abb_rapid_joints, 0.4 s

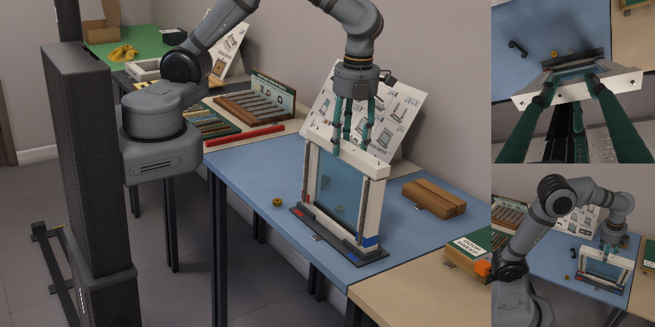R joints -36 81 33 86 -20 71 85, 473 -197 241, 0 0 -100, 51 -86 0, 57. Torso joints 873. Base. Camera -296 -1056 769, 44 77 -45, 87 -49 1
MoveAbsJ [-36.1,81.3,33.3,86.2,-19.9,71.1,84.8], vmax, fine, tool0;
g_MoveTo 56.7;
Set_torso [872.9];
Set_base [0.0,0.0,0.0];

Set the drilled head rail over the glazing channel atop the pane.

MoveAbsJ [-36.7,81.8,34.6,86.8,-19.2,68.9,85.5], vmax, fine, tool0;
g_MoveTo 47.6;
